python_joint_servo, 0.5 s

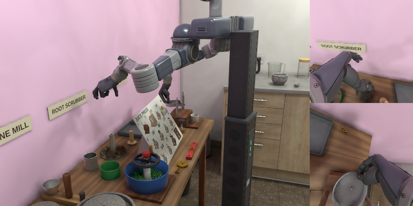R joints 50 73 -110 75 71 -60 41, 492 -269 138, -46 5 -89, 88 -11 -46, 0, tips 15 40 124, 24 53 125, 5 53 125, -10 42 56, -22 41 51. L joints 85 78 -97 118 40 -59 99, 489 316 337, 35 -36 -87, -72 -70 0, 86, tips 15 4 124, 24 -97 126, 6 -97 126, -10 -40 66, -21 -39 59. Torso joints 746. Base. Camera -522 1300 725, 56 -77 -30, -82 -57 -4
right.servo_j([0.864, 1.279, -1.914, 1.313, 1.232, -1.047, 0.715])
right.gripper.move(0.000)
right.move_thumb(0.015, 0.040, 0.124)
right.move_index(0.024, 0.053, 0.125)
right.move_middle(0.005, 0.053, 0.125)
right.move_ring(-0.010, 0.042, 0.056)
right.move_little(-0.022, 0.041, 0.051)
left.servo_j([1.486, 1.358, -1.688, 2.066, 0.694, -1.028, 1.723])
left.gripper.move(0.086)
left.move_thumb(0.015, 0.004, 0.124)
left.move_index(0.024, -0.097, 0.126)
left.move_middle(0.006, -0.097, 0.126)
left.move_ring(-0.010, -0.040, 0.066)
left.move_little(-0.021, -0.039, 0.059)
torso.move(0.746)
base.move(0.000, 0.000, 0.000)

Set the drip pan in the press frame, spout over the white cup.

right.servo_j([0.925, 1.253, -1.987, 1.395, 1.241, -0.989, 0.428])
right.move_thumb(0.016, 0.057, 0.118)
right.move_index(0.021, 0.045, 0.122)
right.move_middle(0.005, 0.045, 0.121)
right.move_little(-0.022, 0.042, 0.051)
left.servo_j([1.486, 1.357, -1.689, 2.065, 0.693, -1.028, 1.723])
left.move_middle(0.006, -0.097, 0.125)
left.move_ring(-0.010, -0.041, 0.066)
left.move_little(-0.021, -0.039, 0.060)
